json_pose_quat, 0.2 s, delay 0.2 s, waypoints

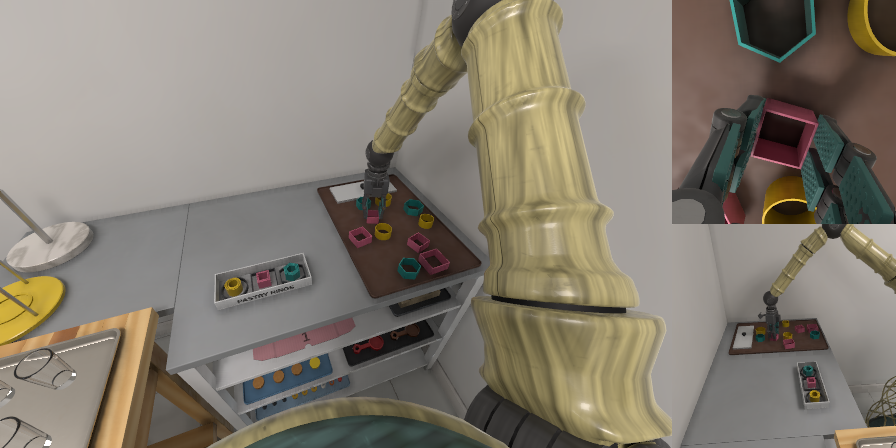R 763 -466 884, -2 1 -100, -45 -89 0, 43. Base. Head -24 41. Camera 127 -35 1479, 69 -31 -66, -41 -91 0
{"arm": {"position": [0.763, -0.466, 0.884], "rotation": [0.002, -0.973, 0.231, 0.009], "gripper": 0.043}, "base": [0.000, 0.000, 0.000], "head": [-0.418, 0.715]}

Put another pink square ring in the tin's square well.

{"arm": {"position": [0.762, -0.463, 0.912], "rotation": [-0.001, -0.974, 0.228, 0.012], "gripper": 0.039}, "head": [-0.408, 0.715]}
